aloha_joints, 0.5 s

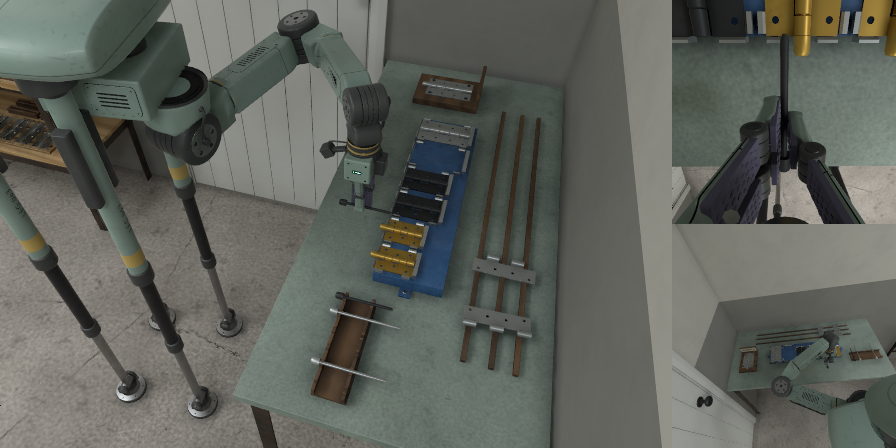R joints -66 96 75 129 76 97 123, 584 0 80, 0 -1 -100, -15 -99 1, 5. Torso joints 606. Base. Camera 655 -766 869, -11 66 -75, 99 16 0
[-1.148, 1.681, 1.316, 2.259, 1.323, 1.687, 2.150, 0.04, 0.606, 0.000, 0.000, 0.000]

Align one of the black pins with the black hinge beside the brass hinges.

[-1.330, 1.663, 1.401, 2.265, 1.392, 1.640, 2.341, 0.00, 0.607, 0.000, 0.000, 0.000]
